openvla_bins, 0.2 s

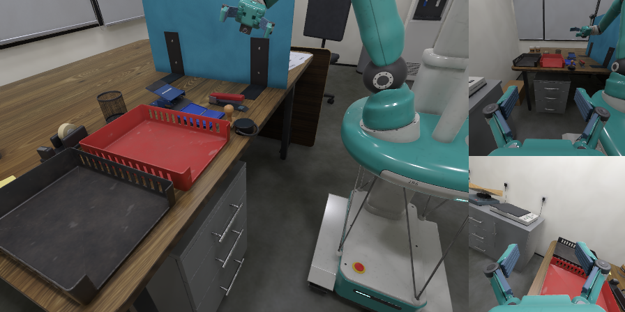R 24 -308 585, -17 66 -73, -95 -32 -7, 96. L 505 -1 306, -92 -14 36, 38 -55 75, 96. Camera 1184, -4 -79 -61

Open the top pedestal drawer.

128 128 128 128 128 128 255 128 128 128 128 128 128 255
